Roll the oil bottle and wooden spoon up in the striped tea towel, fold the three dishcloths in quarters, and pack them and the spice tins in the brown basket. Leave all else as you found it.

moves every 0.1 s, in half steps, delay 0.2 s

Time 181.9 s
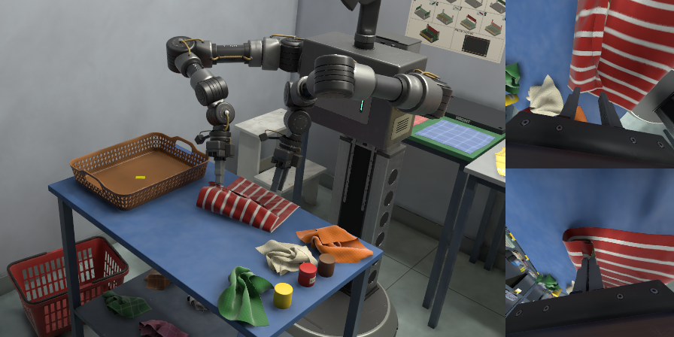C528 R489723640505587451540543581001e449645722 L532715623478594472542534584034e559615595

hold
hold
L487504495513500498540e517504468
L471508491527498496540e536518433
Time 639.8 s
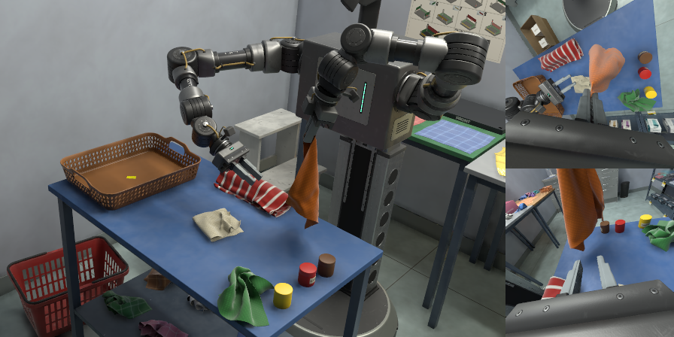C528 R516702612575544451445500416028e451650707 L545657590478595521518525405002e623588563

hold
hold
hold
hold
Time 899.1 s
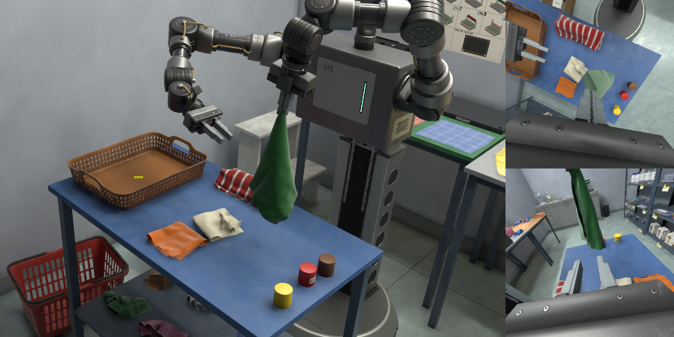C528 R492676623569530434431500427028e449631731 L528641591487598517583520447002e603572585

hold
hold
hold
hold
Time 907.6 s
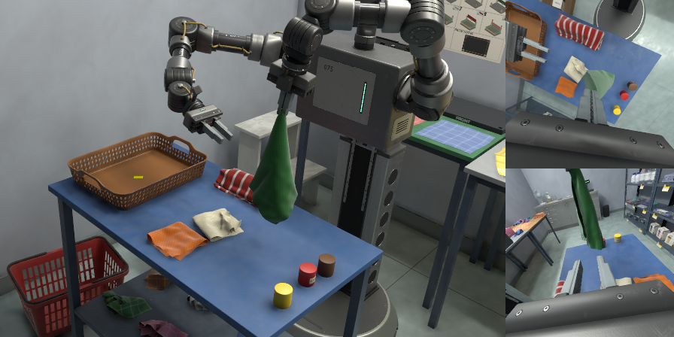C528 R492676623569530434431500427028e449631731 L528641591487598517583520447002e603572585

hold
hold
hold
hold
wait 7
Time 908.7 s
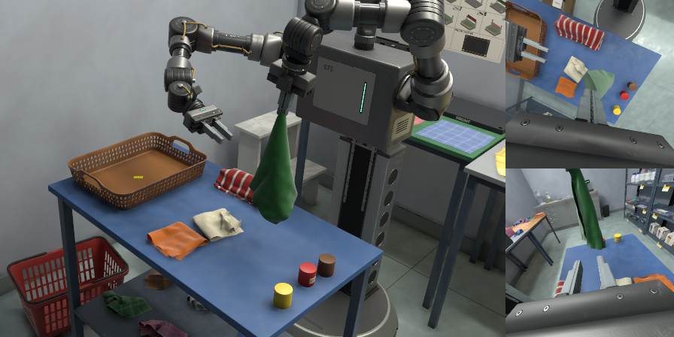C528 R492676623569530434431500427028e449631731 L528641591487598517583520447002e603572585

hold
hold
hold
hold
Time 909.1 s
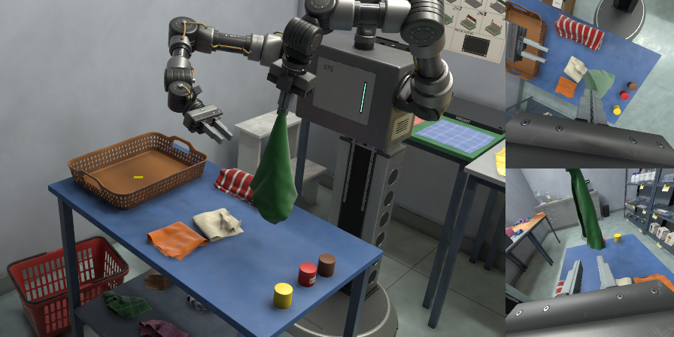C528 R492676623569530434431500427028e449631731 L528641591487598517583520447002e603572585

hold
hold
hold
hold
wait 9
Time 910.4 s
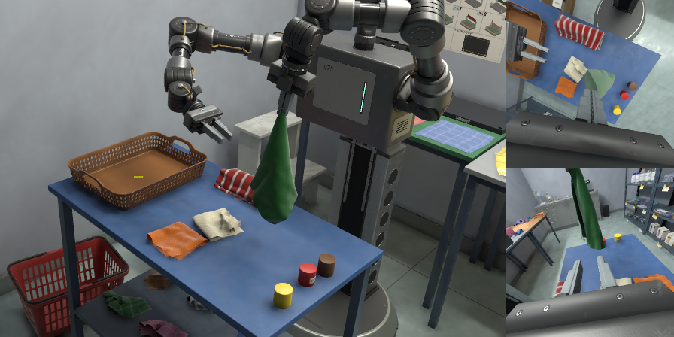C528 R492676623569530434431500427028e449631731 L528641591487598517583520447002e603572585

hold
hold
hold
hold
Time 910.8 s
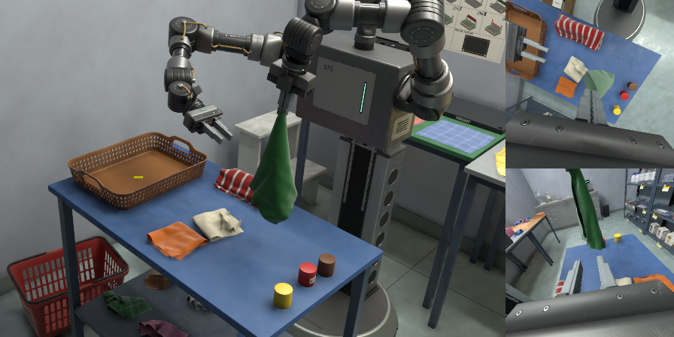C528 R492676623569530434431500427028e449631731 L528641591487598517583520447002e603572585

hold
hold
hold
hold
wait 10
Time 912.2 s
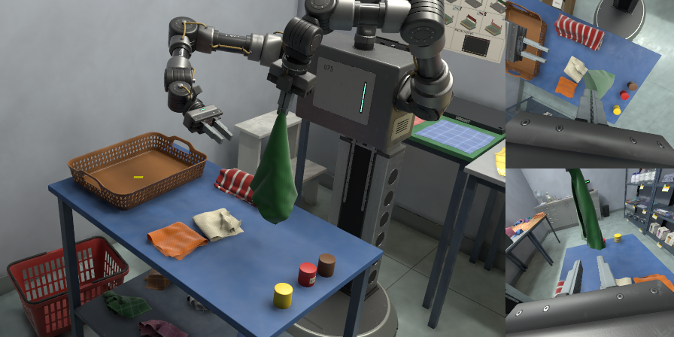C528 R492676623569530434431500427028e449631731 L528641591487598517583520447002e603572585

hold
hold
hold
hold
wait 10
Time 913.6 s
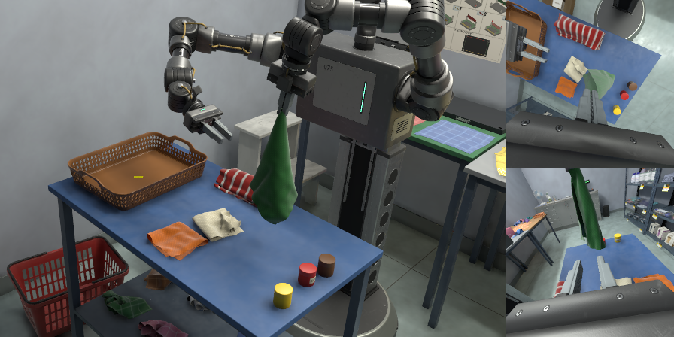C528 R492676623569530434431500427028e449631731 L528641591487598517583520447002e603572585

hold
hold
hold
hold
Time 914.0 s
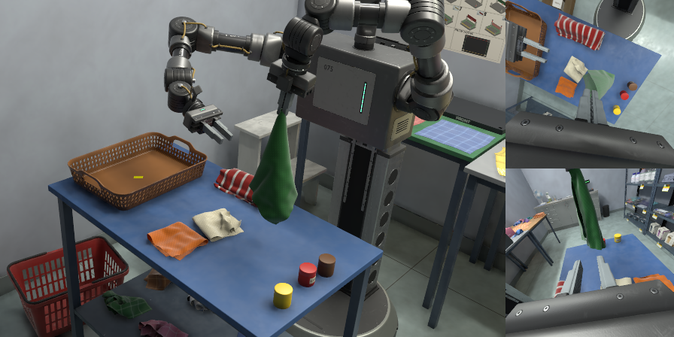C528 R492676623569530434431500427028e449631731 L528641591487598517583520447002e603572585

hold
hold
hold
hold
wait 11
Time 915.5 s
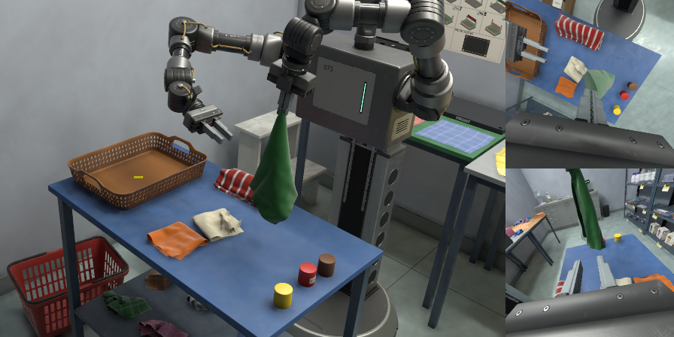C528 R492676623569530434431500427028e449631731 L528641591487598517583520447002e603572585

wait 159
R518504487500500500506
R538508475
R546510470
R544512469
R543512471500502500500
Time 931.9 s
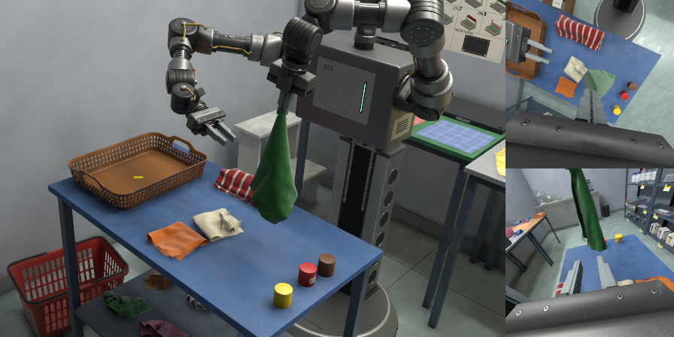C528 R496677620569530435431500427033e449632728 L528641592487598517583520447002e603572585

R542510473e503500461
R542510473500502500500
R543510471
R543512471502502501500
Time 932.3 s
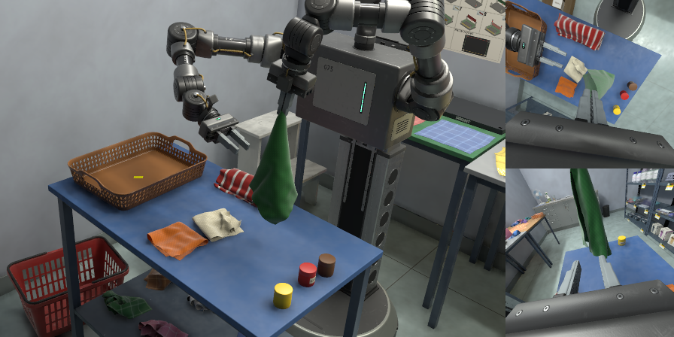C528 R506679614569530434431500428034e449633720 L528641591487598517583520447002e603572585

R542510473
R542510473499502502500
R540512472
R535512473500502500500
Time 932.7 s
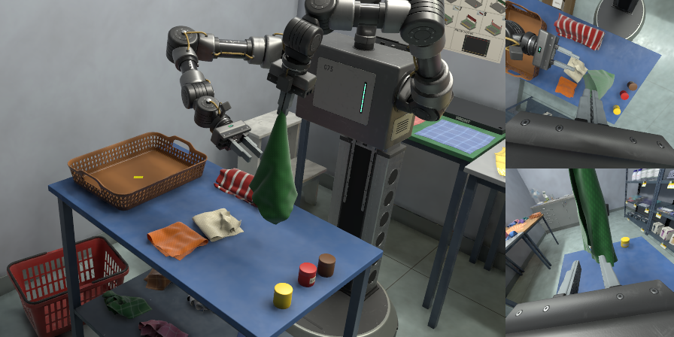C528 R515681607568531434430500428034e451634711 L528641591487598517583520447002e603572585

R527510476
R523510478
R522508480
R514504487
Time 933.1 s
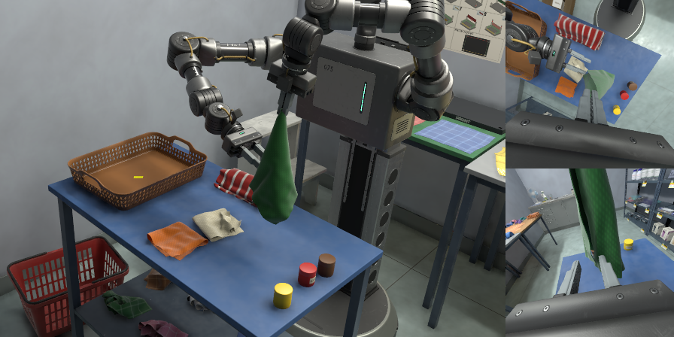C528 R522684602567531433429500429034e452637703 L528641591487598517583520447002e603572585

hold
R500500500
hold
hold
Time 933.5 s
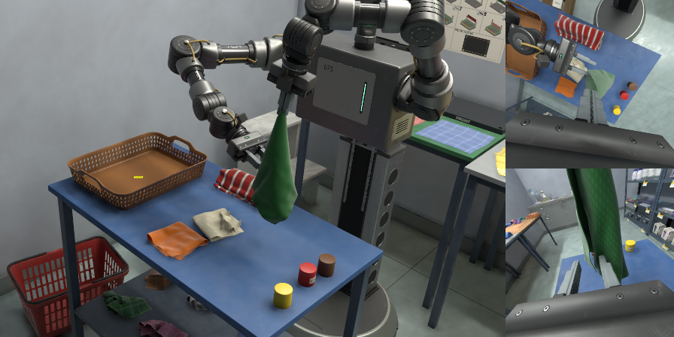C528 R525685599567531433429500429034e454638699 L528641591487598517583520447002e603572585

hold
hold
hold
R500500500
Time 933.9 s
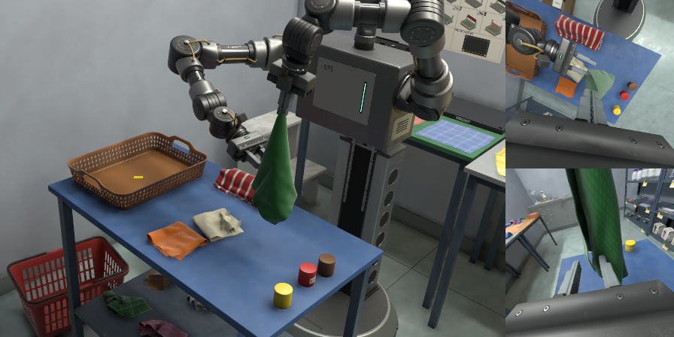C528 R525685599567531433429500429034e454638699 L528641591487598517583520447002e603572585

hold
hold
hold
hold
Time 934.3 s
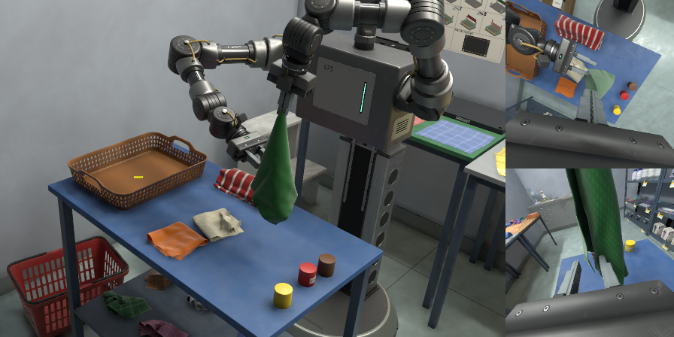C528 R525685599567531433429500429034e454638699 L528641591487598517583520447002e604572585

hold
hold
hold
R500500500500500500466
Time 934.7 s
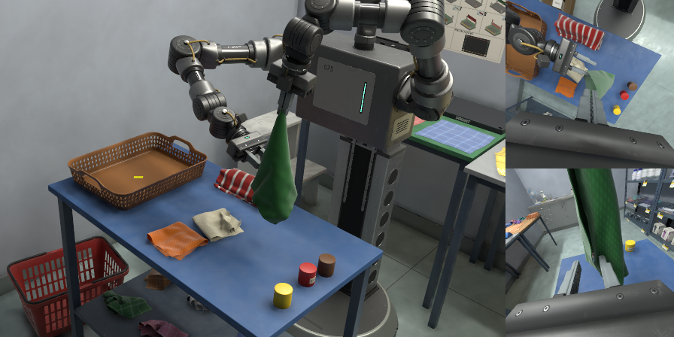C528 R525685599567531433429500429034e454639699 L528641591487598517583520447002e604572585

hold
hold
hold
hold
hold
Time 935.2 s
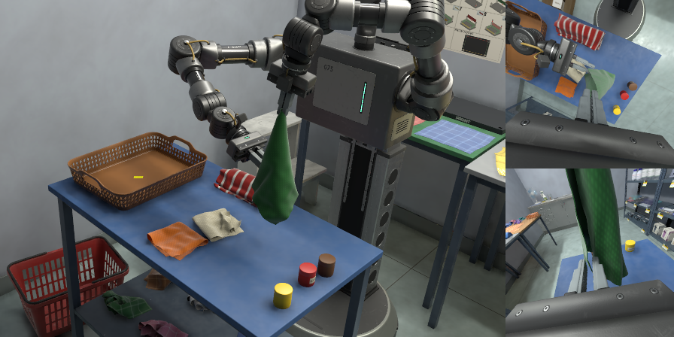C528 R525685599567531433429500429004e454639699 L528641591487598517583520447002e603572585

hold
hold
hold
hold
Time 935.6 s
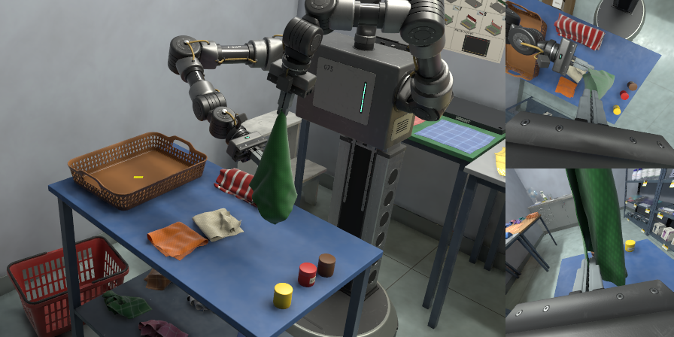C528 R525685599567531433429500429002e454639699 L528641591487598517583520447002e603572585

hold
R502496505505506503500e500478500 L500504491503474495500
R502492513512510504500 L501508482507446490500e498510487
R503492515513512505500 L501510478509434491500
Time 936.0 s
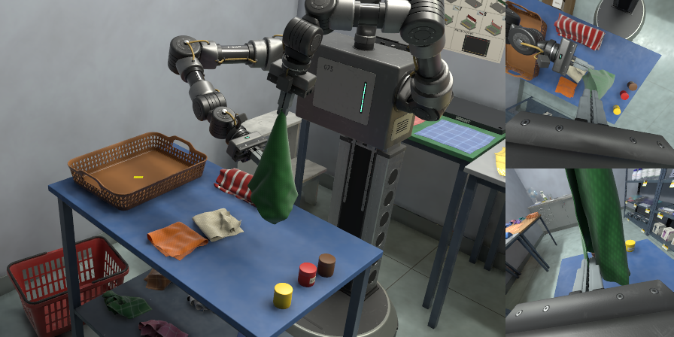C528 R525685599567531433429500429002e454639699 L528641591487598517583520447002e603572585

R503494515513514505500 L501510478509432491500
R502486513513514505500 L498506478510432490500
R501492514513514505500 L500510479510432490500
R501492514513514505500 L500508479510432490500
